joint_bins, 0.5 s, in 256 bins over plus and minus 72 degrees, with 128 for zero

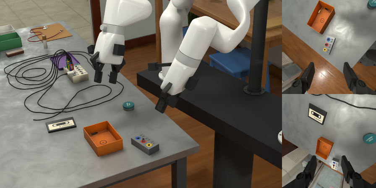R joints 126 25 -107 130 41 38 77, 531 -128 976, 39 17 -91, -91 -8 -40, 60. L joints 133 43 -113 139 61 48 -85, 470 122 956, 37 -20 -91, -88 -39 -28, 70. Camera 1278 1103 1699, -51 -71 -49, -79 61 -4

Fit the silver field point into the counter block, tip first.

done
